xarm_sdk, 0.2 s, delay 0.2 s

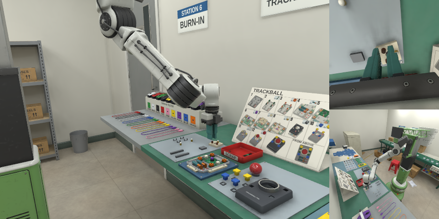R 747 -49 44, 0 0 -100, 100 1 0, 16. Base. Camera 15 -918 440, 47 86 -22, 87 -49 -5
arm.set_servo_cartesian([747.2, -48.7, 44.2, 179.8, -0.2, 90.5])
arm.set_gripper_position(148)
base.move(0.0, 0.0, 0.0)

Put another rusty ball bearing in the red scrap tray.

arm.set_servo_cartesian([745.3, -52.3, 34.0, 179.8, -0.2, 90.7])
base.move(0.1, 0.0, 0.0)
